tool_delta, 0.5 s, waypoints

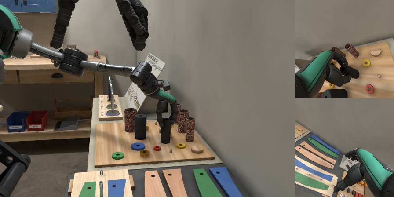R -72 31 418, 0 100 0, 99 0 12, 96, tips 15 -12 123, 21 106 124, 4 106 125, -13 107 122, -28 104 102. L 72 365 972, 1 100 2, -77 2 -64, 31, tips 15 -23 125, 24 -69 126, 7 -70 125, -10 -40 66, -21 -39 60. Base. Camera 445, 0 27 96, 100 -1 0

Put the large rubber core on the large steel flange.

R500500500t500500500 L500500500500500500482t501481495i499508498m500508498r500500497l501500497 B500500500
